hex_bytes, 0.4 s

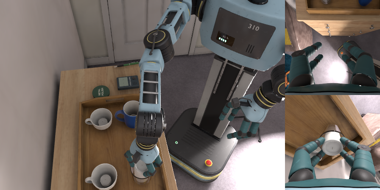R 2 756 304, -8 99 -10, 81 0 -59, 34, tips 19 -25 130, 19 25 130, -19 26 130, -19 -26 130. L 285 653 390, -38 93 -6, -15 0 99, 51, tips 19 34 131, 19 -34 131, -19 -34 131, -19 34 131. Camera 873, 0 78 62, 100 0 0

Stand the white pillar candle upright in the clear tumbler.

80F7EF801800800800D3D80080080080080080080080080080080080080080080080080080089F800800800800800800800800800800800800
